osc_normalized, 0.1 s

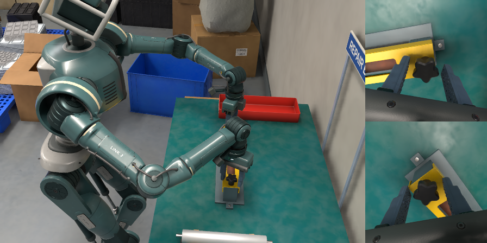R 535 -163 902, -1 0 -100, -90 44 1, 51. L 538 159 901, 0 0 -100, 39 92 0, 50. Base. Camera 450 -1125 1827, -7 81 -59, 100 8 0

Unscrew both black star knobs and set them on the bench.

[0.000, 0.000, 0.000, 0.000, 0.000, 0.000, 0.08, 0.000, 0.000, 0.000, 0.000, 0.000, 0.000, 0.08, 0.000, 0.000, 0.000]
